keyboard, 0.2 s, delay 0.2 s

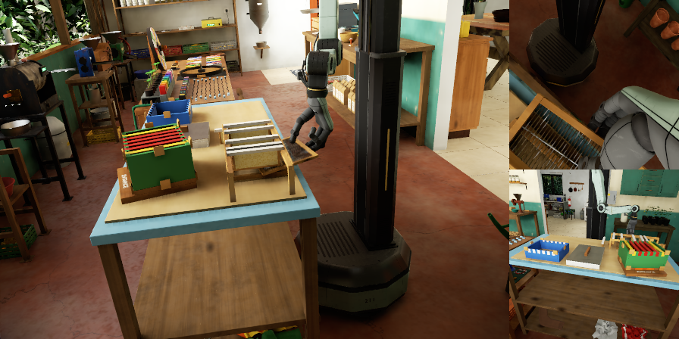R 110 477 1266, -65 74 -15, 72 67 17, 36, tips 20 28 149, 31 84 150, 8 83 149, -14 49 80. Base. Camera 1403, -3 40 91, 100 8 0

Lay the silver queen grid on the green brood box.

> x8 thumb 0 3 0 middle 0 2 0
